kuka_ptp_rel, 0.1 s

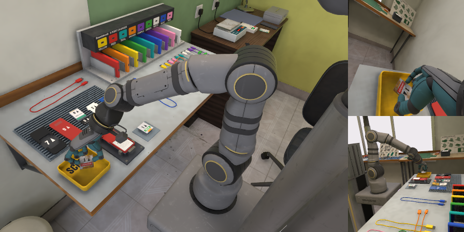R joints 7 -3 25 127 49 36 -65, 378 203 37, -11 9 -99, 63 78 0, 20, tips 13 17 91, 15 60 92, 5 38 53. Torso joints 445. Base. Camera 10 416 586, 35 -65 -67, -82 -56 11

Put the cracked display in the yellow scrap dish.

PTP_REL {A1 -0.04, A2 0.82, A3 0.01, A4 -0.05, A5 0.17, A6 -0.69, A7 -0.51}
GRIP(4.7)
